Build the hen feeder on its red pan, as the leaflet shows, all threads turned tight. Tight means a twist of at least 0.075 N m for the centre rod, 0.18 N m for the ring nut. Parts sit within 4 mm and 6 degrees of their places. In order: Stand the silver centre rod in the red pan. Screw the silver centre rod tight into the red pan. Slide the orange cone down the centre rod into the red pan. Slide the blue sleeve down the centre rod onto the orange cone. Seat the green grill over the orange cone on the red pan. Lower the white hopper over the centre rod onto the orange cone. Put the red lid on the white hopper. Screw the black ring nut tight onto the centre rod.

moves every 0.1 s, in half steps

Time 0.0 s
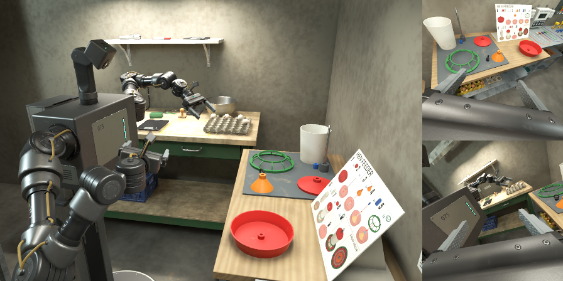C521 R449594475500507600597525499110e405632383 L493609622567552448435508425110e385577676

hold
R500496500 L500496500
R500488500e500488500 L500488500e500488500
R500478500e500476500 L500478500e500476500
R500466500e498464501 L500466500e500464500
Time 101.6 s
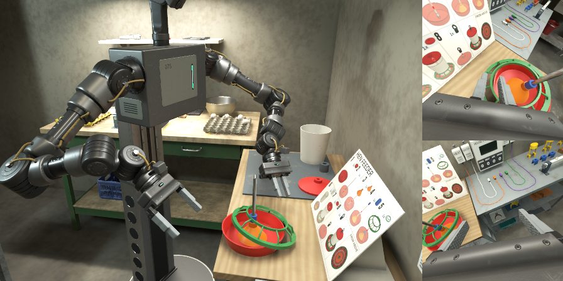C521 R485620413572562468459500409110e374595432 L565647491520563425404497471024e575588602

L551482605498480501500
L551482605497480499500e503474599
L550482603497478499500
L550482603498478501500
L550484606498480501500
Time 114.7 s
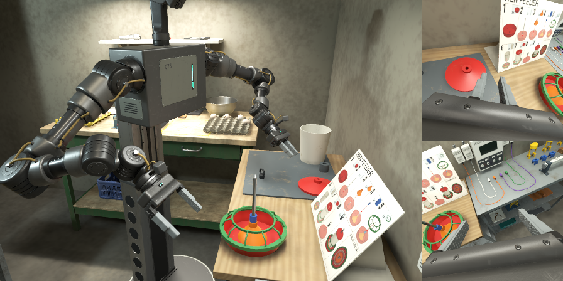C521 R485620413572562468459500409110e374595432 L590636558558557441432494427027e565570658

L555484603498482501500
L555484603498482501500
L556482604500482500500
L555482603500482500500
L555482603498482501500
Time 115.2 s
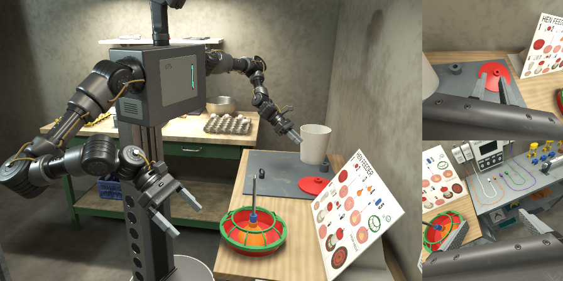C521 R485620413572562468459500409110e374595432 L604632584566557451444493417027e556557673

L554482605498480501500
L554482605500480500500
L556482604500482500500
L555482603500482500500
L555482603498482501500
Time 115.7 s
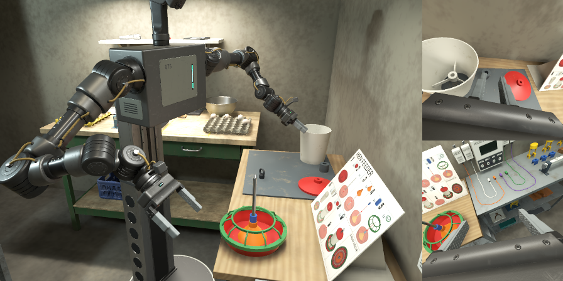C521 R485620413572562468459500409110e374595432 L617628611573557462458492409027e547546682

L554482605498482501500
L553482604500482500500
L553482604500480500500
Re500498500 L552484602500480500503e481490512
L553484604500482500500
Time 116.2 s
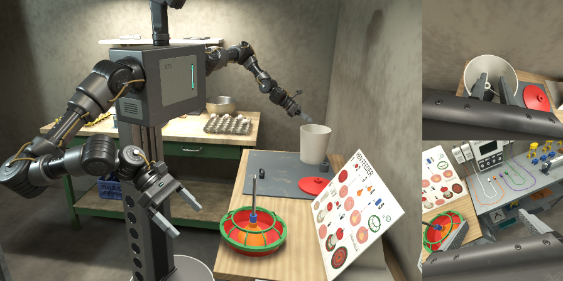C521 R485620413572562468459500409110e374595432 L631623638578557474474491404028e541540686

L551498581500486500500
L547522549500490500500
L536532515
L517522501
hold
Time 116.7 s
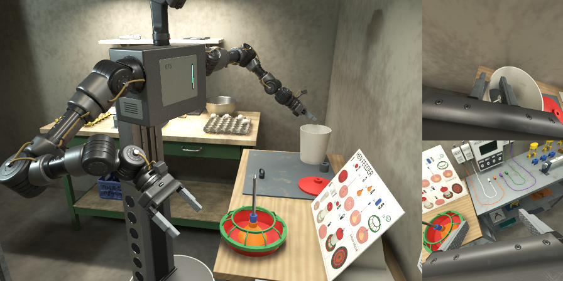C521 R485620413572562468459500409110e374595432 L641627650580557479481491402030e544543684

L497498499
hold
hold
hold
hold
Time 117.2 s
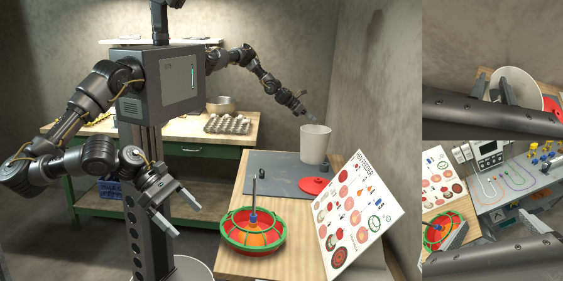C521 R485620413572562468459500409110e374595432 L640627650580557479481491402030e544543684

L501500497
hold
hold
hold
hold
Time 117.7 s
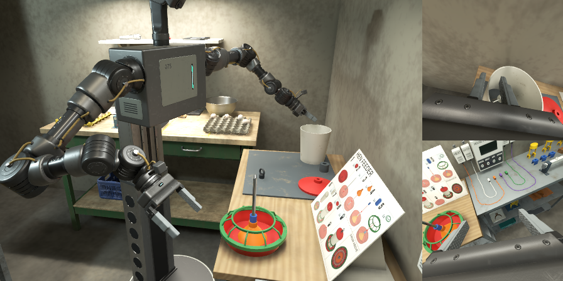C521 R485620413572562468459500409110e374595432 L640627649580557479481491402030e544543684

L504520500
L510540496500500500497
L513552494
L514546496
L509532499
